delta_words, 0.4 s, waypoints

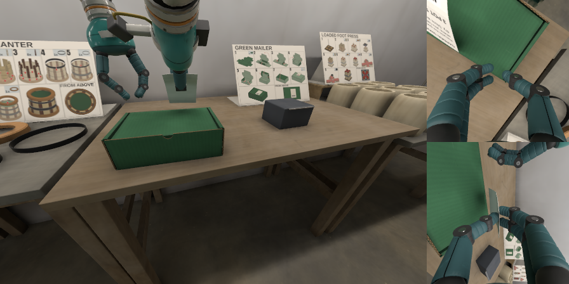R -75 37 345, -18 56 81, -11 -83 55, 0, tips 0 -6 144, 12 8 146, -12 7 146. L -210 79 379, 17 98 -14, -73 3 -68, 14, tips 0 16 145, 12 -15 147, -12 -15 146. Base. Head -15 31. Camera 995, 0 52 86, 100 0 0

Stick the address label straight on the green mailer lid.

R left 35 down 5 near 15 cw 1 tipright 1t500507496i500493497m500492497 L right 0 tipaway 0 close 1t500500500i500501500m500500500 B500500500 E501500
